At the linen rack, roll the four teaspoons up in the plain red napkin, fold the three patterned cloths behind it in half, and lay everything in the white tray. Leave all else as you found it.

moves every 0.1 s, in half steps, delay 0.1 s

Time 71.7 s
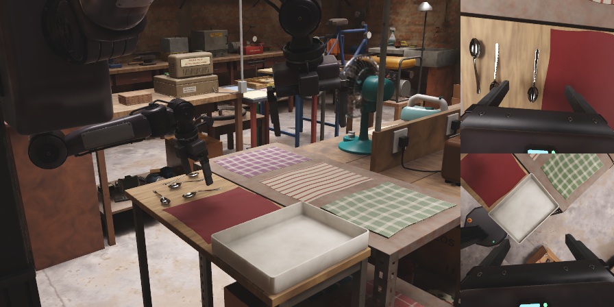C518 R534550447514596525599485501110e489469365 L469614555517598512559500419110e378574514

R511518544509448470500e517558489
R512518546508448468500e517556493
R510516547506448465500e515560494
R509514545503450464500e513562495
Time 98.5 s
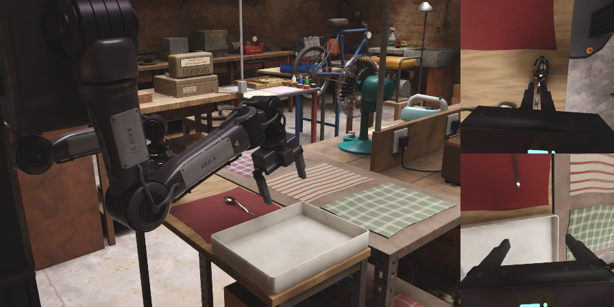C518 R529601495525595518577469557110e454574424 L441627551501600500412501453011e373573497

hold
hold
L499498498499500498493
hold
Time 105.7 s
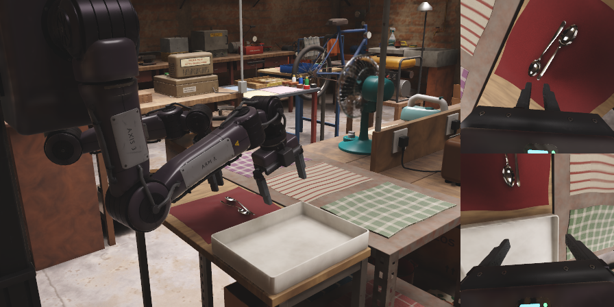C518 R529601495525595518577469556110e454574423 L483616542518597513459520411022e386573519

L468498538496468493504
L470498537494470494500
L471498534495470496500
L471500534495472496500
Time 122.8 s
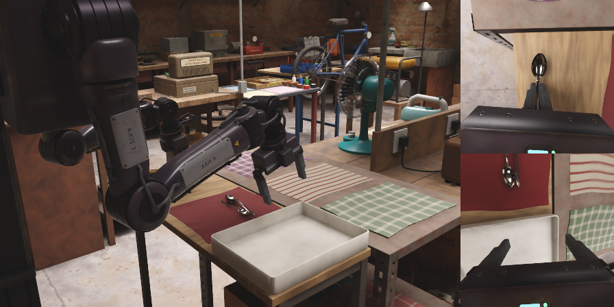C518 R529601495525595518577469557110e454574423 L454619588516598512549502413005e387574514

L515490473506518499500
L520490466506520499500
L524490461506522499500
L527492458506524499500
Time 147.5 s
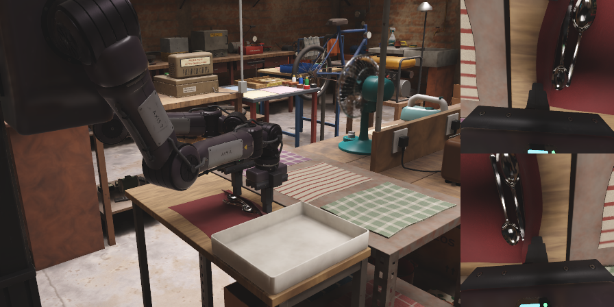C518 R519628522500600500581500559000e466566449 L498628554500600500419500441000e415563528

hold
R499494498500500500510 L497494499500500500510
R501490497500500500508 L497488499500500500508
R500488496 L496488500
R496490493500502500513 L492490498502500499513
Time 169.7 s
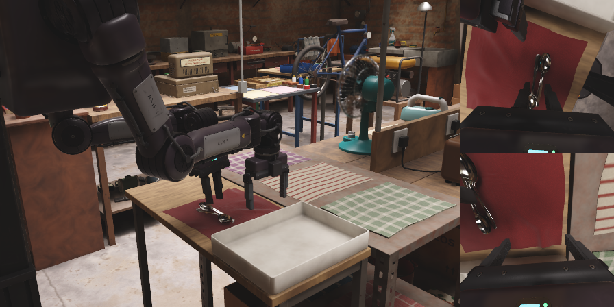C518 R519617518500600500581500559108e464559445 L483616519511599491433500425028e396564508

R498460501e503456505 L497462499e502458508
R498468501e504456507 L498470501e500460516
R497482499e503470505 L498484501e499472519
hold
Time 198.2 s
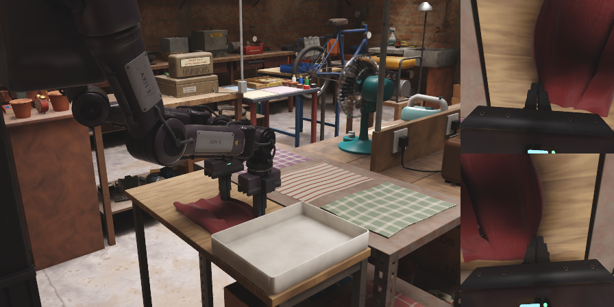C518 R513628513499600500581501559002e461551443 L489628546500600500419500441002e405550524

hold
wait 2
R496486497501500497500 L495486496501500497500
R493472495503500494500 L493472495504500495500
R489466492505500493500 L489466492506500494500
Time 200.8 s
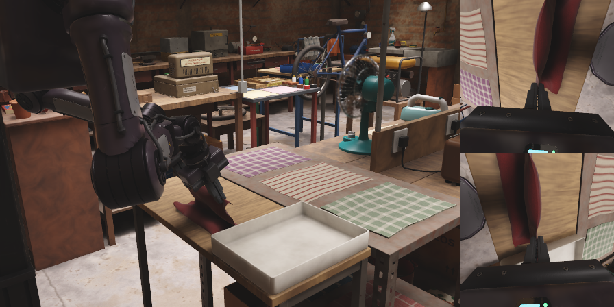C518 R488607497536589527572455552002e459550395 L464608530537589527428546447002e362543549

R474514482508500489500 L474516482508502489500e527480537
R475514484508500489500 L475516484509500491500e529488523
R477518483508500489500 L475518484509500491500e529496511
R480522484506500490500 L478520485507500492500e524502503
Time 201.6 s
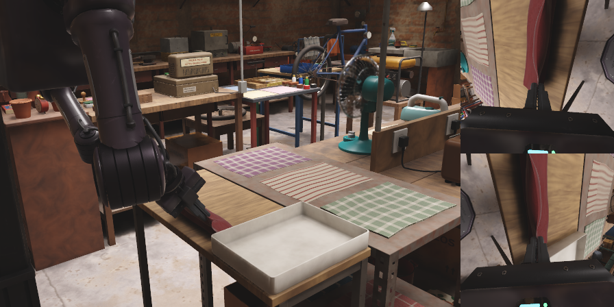C518 R478616491550579536564439546002e460548391 L454616524550579536436561454002e372539557

R485518490504500495500 L485518490504500495500
R488518491504500495500 L488516491504500495500
R490516490503500496500 L491516491504500495500
R489516492503500496500 L491516491503500496500
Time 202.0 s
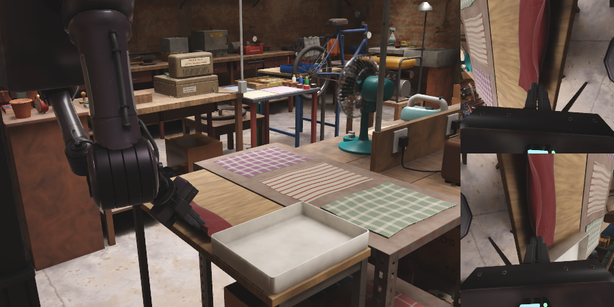C518 R476620489553576538561435545002e458549391 L451620522553576538439565456002e372541554

R492514493 L492514493
R494508497 L494508497
L496502497
hold
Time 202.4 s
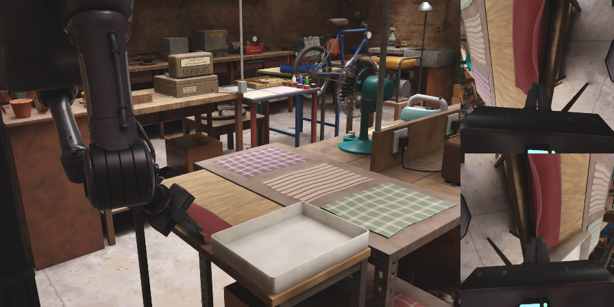C518 R474623487554575539560433544002e456549391 L450624521554574539440567456002e372543552

hold
R498502496503500496500 L496504497503500496500
R495506496505500493500 L494508497505500493500
R493508495505500493500 L494506494505500493500
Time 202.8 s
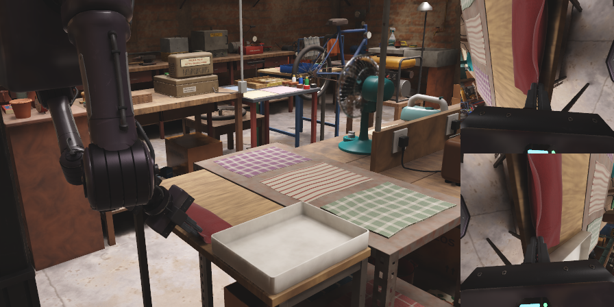C518 R474624487555573540559432543002e456549391 L450624520555573540441568457002e372543551

R495506496504500495510 L495504496504500495510
R498500496502500499506 L496500497501500497506
R499498498500500500510 L498498496500500500510
R499498498 L497498499
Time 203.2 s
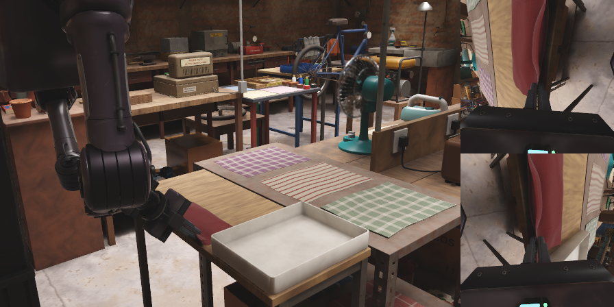C518 R473625487557571541558430542010e455549391 L449625520558571541443571459002e373545549

R496498497 L497498499
R493500495501500497500 L494500497501500497500
R490502494503500496500 L491504491503500496500
R486506492503500496500 L487506489503500496500
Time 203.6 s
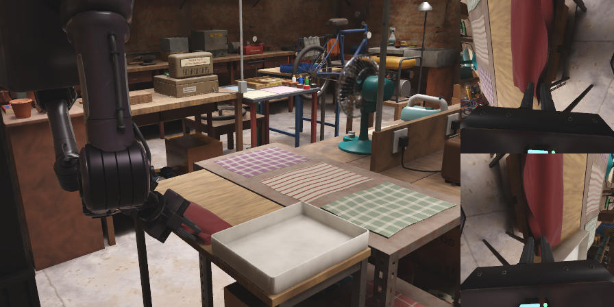C518 R472625486558570542557429541012e455549391 L448625519558570542443571459012e373545549

R484508488503500496500 L484506488503500496500
R483508486503500496500 L483508489503500496500
R482508487 L483508486
R482506487502500499500 L483506486501498497500
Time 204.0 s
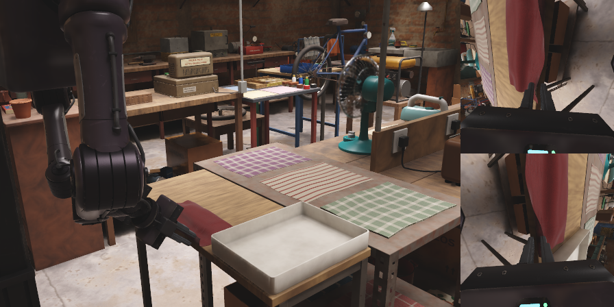C518 R469627484559568543555427540012e453549390 L445627517560568543445574460012e372546546

R482506487502500499503 L482506487502498499503
R484506488 L484506488502500499500e488506486
R489502492500500500509 L488502491502500499508e484504488
R495498496 L493498495498500501500e484500495
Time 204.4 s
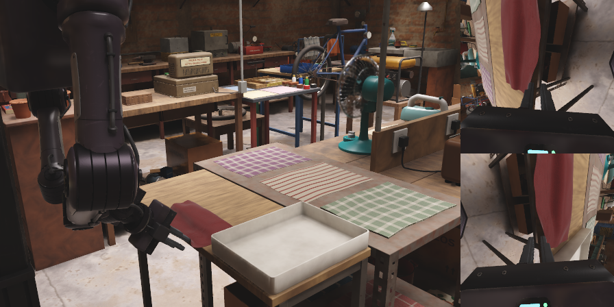C518 R466628481560567544555426539012e451549390 L442629514560567544446574461016e370548542

R497492499496500502515 L500492500497500504507e486496503
R499486498494500506500 L498488501497500506500
R502482499493500508507 L500482500495500507506
R500476500492500511500 L500474500492500511500
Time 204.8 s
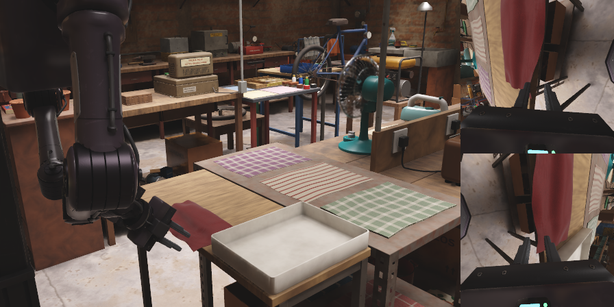C518 R465626481558570541557429542033e451549389 L441627514558570542444572459033e367547542

R500470500492500514506 L500470500490500515507
R501466502490500515500 L503468501488500516500
R503466501490500515500 L503466501490500515500
R500478500494500510500e515496498 L500478500493500508500
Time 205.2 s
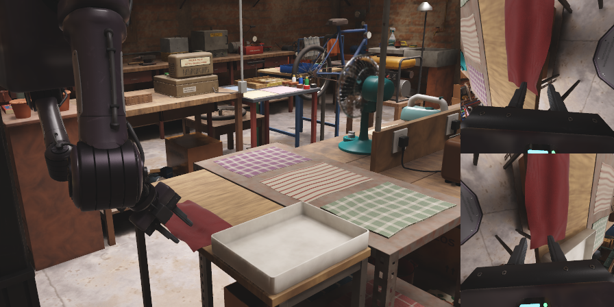C518 R466619481550579536564439546040e453547387 L442620515550579536436562454040e366544548

Re510500501
hold
L499498498
hold
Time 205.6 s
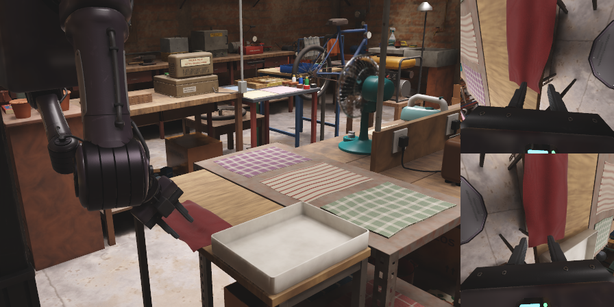C518 R466618482547581535566441547040e455547386 L442618515548581535435559452040e365543550

hold
R500500500
R502500499
hold
R499500498
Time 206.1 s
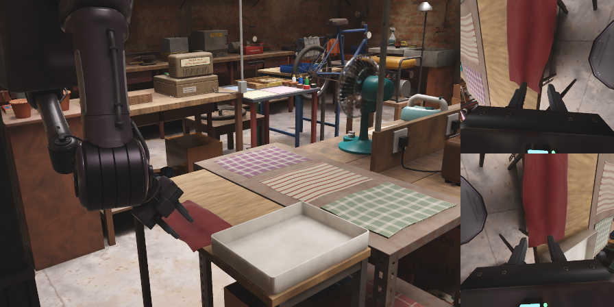C518 R466618482547581535566441547040e455547386 L442618515548581535435559452040e365543550

hold
hold
R512486493498500501500 L508492502497500506505
R525474488496500505503 L518486504492500511511
R533472486496500505500 L523484504491500512500
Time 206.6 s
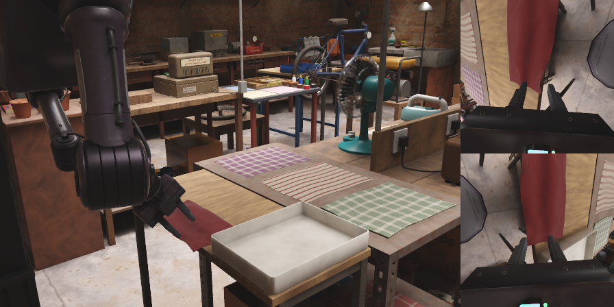C518 R468616481547582534566442548040e456547386 L443617515545583533433556451040e365542551

R533472486496500505500 L524486503491500512516
R533472489497500506500 L523488501492500514500
R532474492497500506504 L522490499492500514506
R533478493496500505500 L526490497491502512500
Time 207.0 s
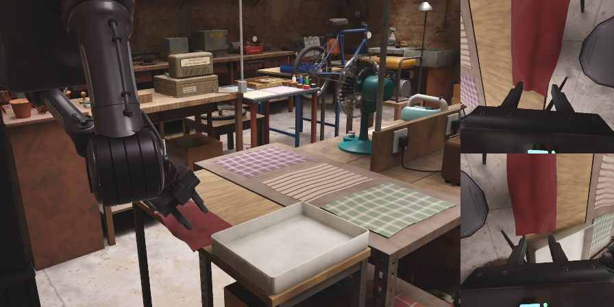C518 R476610478543585531569447550044e462543381 L449614516537589527428546448062e364541552

R534480495496500505500 L527494499491502512503
R538482498497500506500 L529498498489500513500
R539482501497500506500 L532500496489500513504
R541484505497500506500 L536502494491500512500
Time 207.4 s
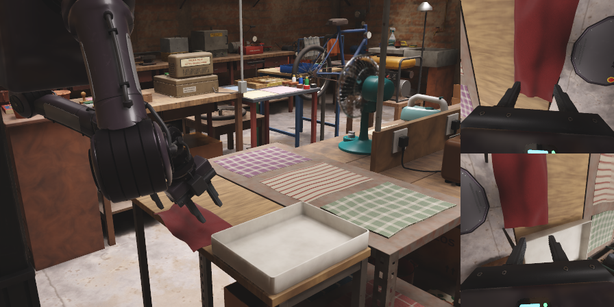C518 R484606478539588528571452551044e465540378 L456614516527594520424534445069e360546541

R545484507495500507500 L541504491492500514504
R546484509494500506500 L542506488490500515500
R546486509494500506500 L540506489489500513503
R543488508497500506500 L535506490491500512500
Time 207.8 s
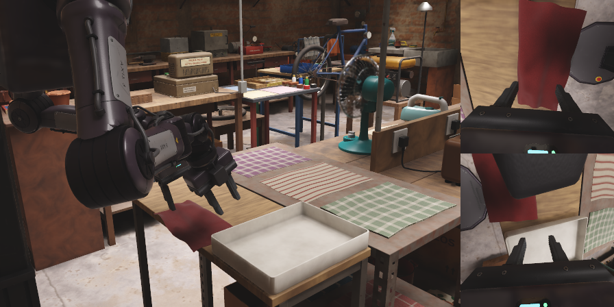C518 R495602480535590525573457553044e458542378 L465615514517598512421521443076e366553526

R539488508497498506500 L531506490492500511504
R531490510496498505500 L526508493493500508500
R525492509496500502500 L518510495493500508500
R520494507498502501500 L510510497495500507500
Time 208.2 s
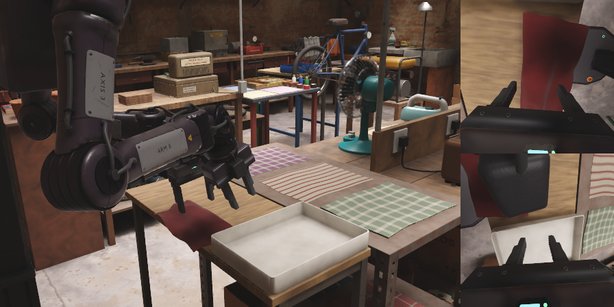C518 R503600482530593522575462555044e446548388 L472617512509599506420511442080e376555516

R516496507499500503500 L505512497497500506500
R513496507499500503500 L502516499496500505500
R510496506498500501500 L500518500496500505500
R509496504498500501500 L500522500497500504500
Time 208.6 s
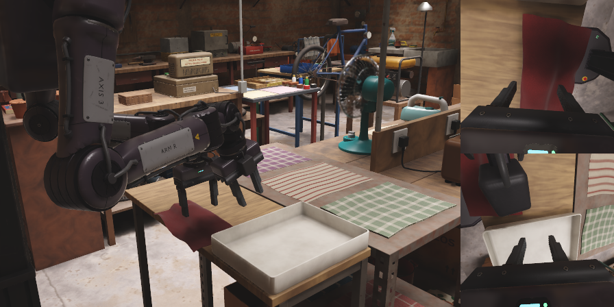C518 R507600483528594521576465555044e443551394 L473621511504600502419504441080e381556513

R509496504 L502524499497500504500
R506498503498500501500 L502524499497500504500
R503498501 L500522500
L497514499
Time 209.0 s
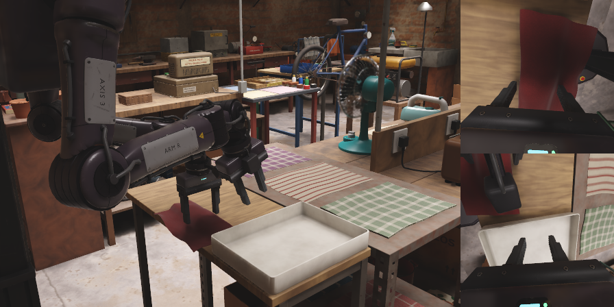C518 R509600484528594520576466555044e443552398 L474626511500600501419501441080e384555511

hold
R496498500
hold
hold
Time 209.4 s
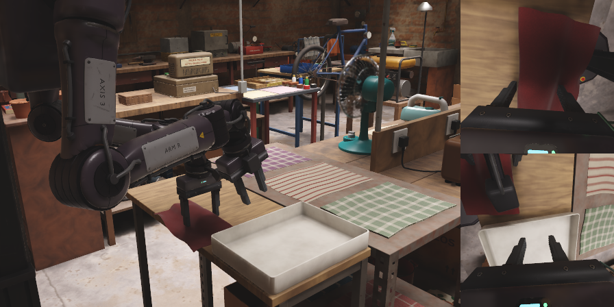C518 R509599484528594520576466555044e444552398 L474627511501600501419501441080e385555511

hold
R498498501 L499498503
hold
R496498502
hold
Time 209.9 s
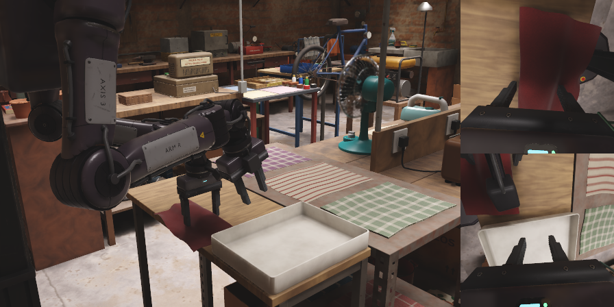C518 R509599484528594520576466555044e444552398 L474627512501600501419501441080e385555511

R497498499
hold
L497500499500500500497
hold
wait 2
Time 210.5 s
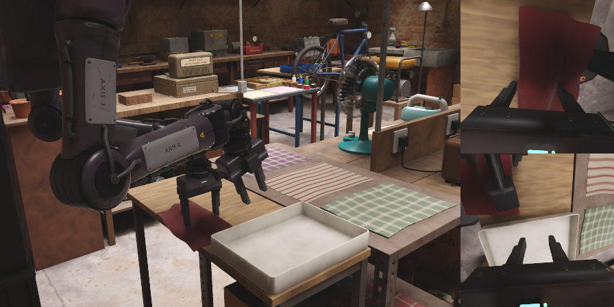C518 R509599484528594520576466555044e444552398 L474628511500600501419501441080e385555511

L498498501500500500497
hold
L497500499500500500497
L497500499
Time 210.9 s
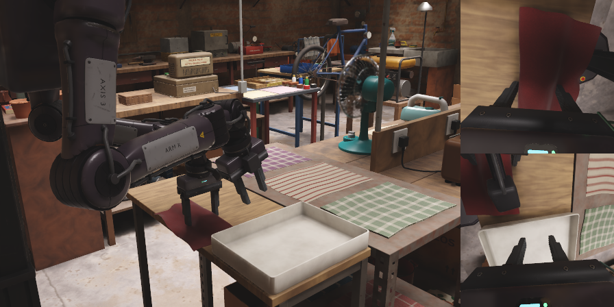C518 R509599484528594520576466555044e444552398 L474627512500600501419501441071e385555511

L497500499500500500497
hold
hold
L498498501
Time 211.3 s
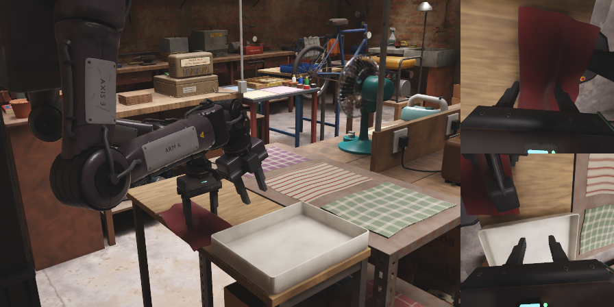C518 R509599484528594520576466555044e444552398 L474628511500600501419500441068e385555511

L498498501499500498497
hold
L497500499500500500497
hold
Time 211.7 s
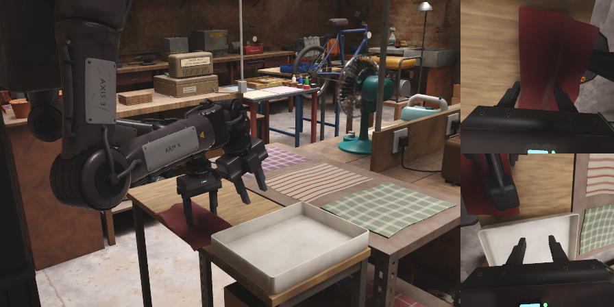C518 R509599484528594520576466555044e444552398 L474628512501600500419501441062e385555511

hold
hold
L497498499500500500497
hold
L497500499500500500497
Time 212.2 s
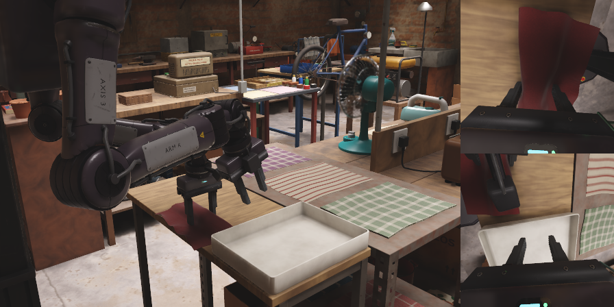C518 R509599484528594520576466555044e444552398 L474628511500600500419500441059e385555511

hold
hold
L498498501
L498498501500500500497
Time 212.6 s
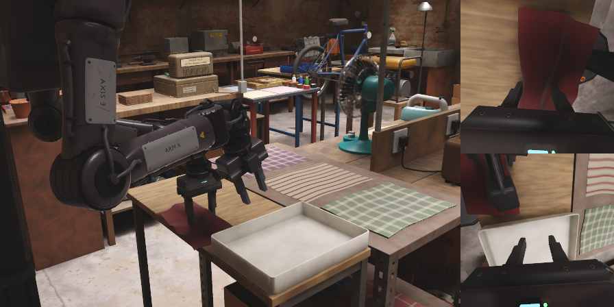C518 R509599484528594520576466555044e444552398 L474628511500600500419500441056e385555511

hold
L497500499500500500497
hold
hold
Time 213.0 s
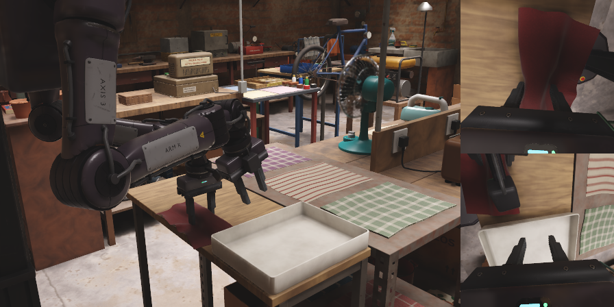C518 R509599484528594520576466555044e444552398 L474628511500600500419500441050e385555511

hold
L498498501500500500497
hold
L497500499
hold
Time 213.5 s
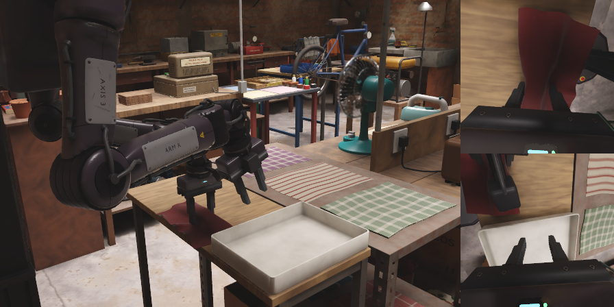C518 R509599484528594520576466555044e444552398 L474628512500600500419500441047e385555511

hold
hold
hold
hold
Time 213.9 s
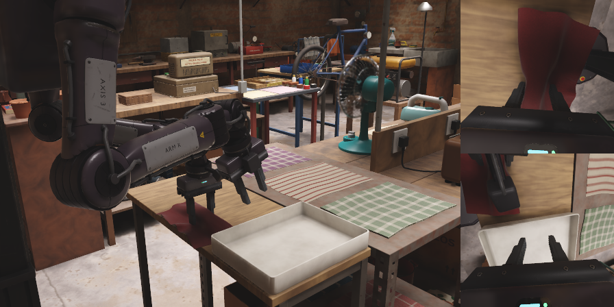C518 R509599484528594520576466555044e444552398 L474628511500600500419500441047e385555511

hold
hold
hold
hold
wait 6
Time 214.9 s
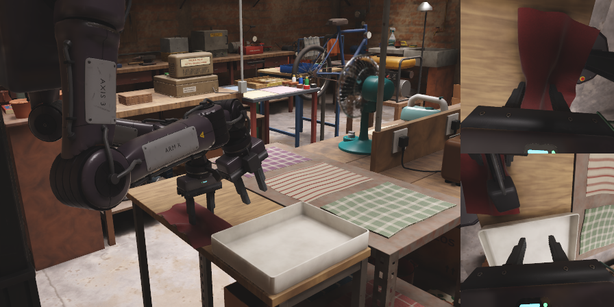C518 R509599484528594520576466555044e444552398 L474628511500600500419500441047e385555511

hold
hold
hold
hold
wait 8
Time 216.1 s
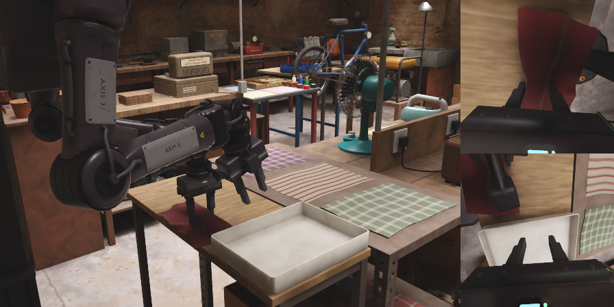C518 R509599484528594520576466555044e444552398 L474628511500600500419500441047e385555511

hold
hold
hold
hold
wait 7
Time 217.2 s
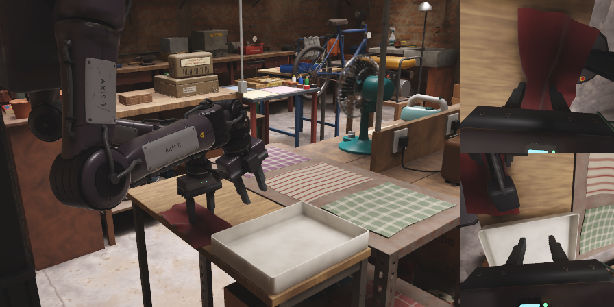C518 R509599484528594520576466555044e444552398 L474628511500600500419500441047e385555511

hold
hold
hold
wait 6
L498498501499500498497
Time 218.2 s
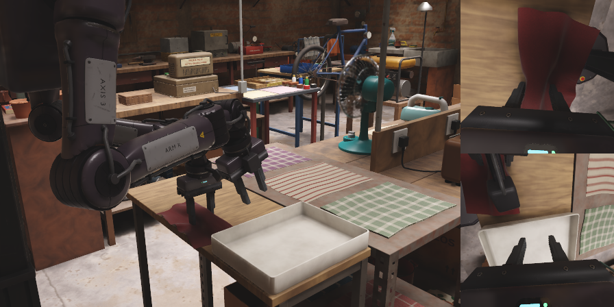C518 R509599484528594520576466555044e444552398 L474628511500600500419500441047e385555511

hold
L497500499500500500500
hold
L498500501500500500497
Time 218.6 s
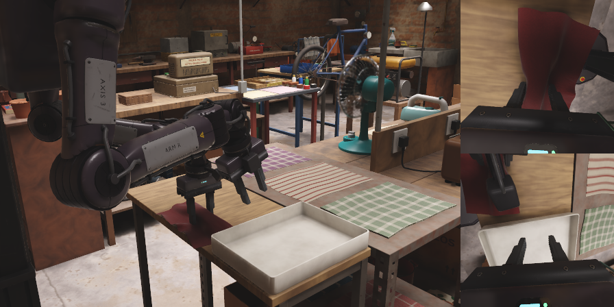C518 R509599484528594520576466555044e444552398 L474628511500600500419500441044e385555510

hold
hold
L497498499
L497498499500500500497
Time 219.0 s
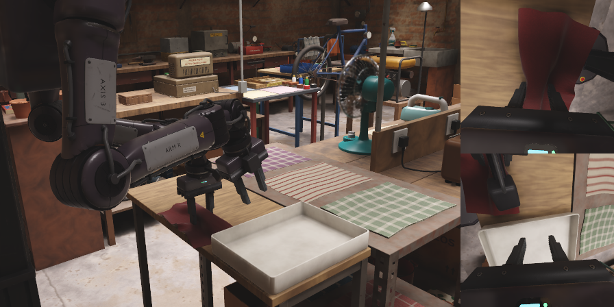C518 R509599484528594520576466555044e444552398 L474628512500600500419500441041e385555510

hold
L497500499500500500497
hold
hold
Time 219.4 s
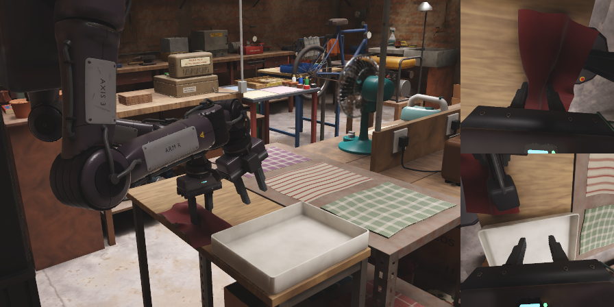C518 R509599484528594520576466555044e444552398 L474628511500600500419500441035e385555510

hold
hold
hold
L498498501502500499497
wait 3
L497500499500500500497
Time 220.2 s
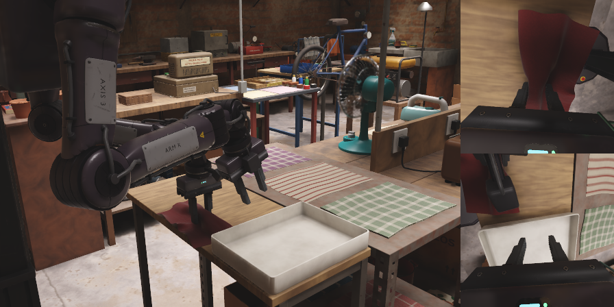C518 R509599484528594520576466555044e444552398 L474628511500600501419501441032e385555511

hold
hold
hold
L498498501500500500497
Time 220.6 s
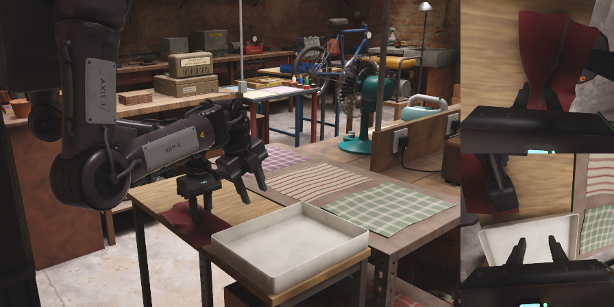C518 R509599484528594520576466555044e444552398 L474628511500600501419501441030e385555511

hold
L497500499499500498497
L497500499
L497500499500500500500
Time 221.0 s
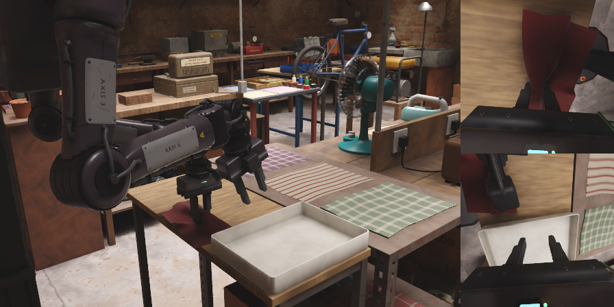C518 R509599484528594520576466555044e444552398 L474628511501600500419501441024e384555511

hold
L498500501500500500497
hold
L497500499500500500497
